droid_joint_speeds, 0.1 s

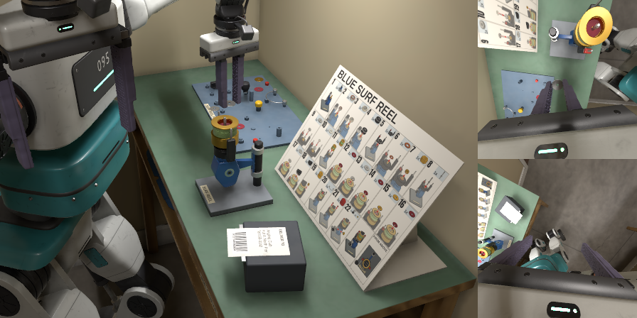R joints 163 61 -109 116 143 -115 100, 243 -278 405, 0 0 -100, -63 -78 0, 128. L joints 98 73 -82 133 103 -100 18, 315 282 180, 0 0 -100, -70 -72 0, 28. Torso joints 320. Base. Camera 552 -786 757, -16 81 -56, 98 20 1

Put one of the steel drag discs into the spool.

[0.00, 0.00, 0.00, 0.00, 0.00, 0.00, 0.00, 0.00, 0.29, -0.88, 0.19, -0.23, 0.37, -0.18, 1.16, 1.00, 0.000, 0.000, 0.000, 0.00]
